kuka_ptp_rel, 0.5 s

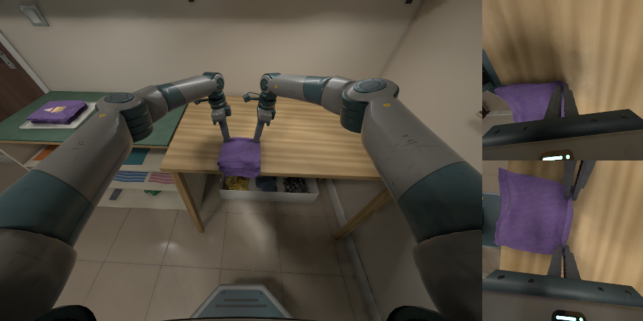R joints 90 10 -109 50 -67 73 -53, 762 -69 22, -7 16 -98, 100 -3 -8, 6. L joints 85 9 -95 45 100 -81 -57, 766 67 22, -9 -16 -98, 100 -4 -8, 7. Torso joints 653. Base. Head 0 48. Camera 135 0 576, 67 0 -75, 0 -100 0

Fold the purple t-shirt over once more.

R: PTP_REL {A1 0.11, A2 0.39, A3 -0.07, A4 1.13, A5 -0.17, A6 -0.34, A7 0.69}
R: GRIP(4.1)
L: PTP_REL {A1 0.03, A2 0.81, A3 0.00, A4 1.93, A5 -0.20, A6 0.24, A7 1.15}
L: GRIP(4.1)
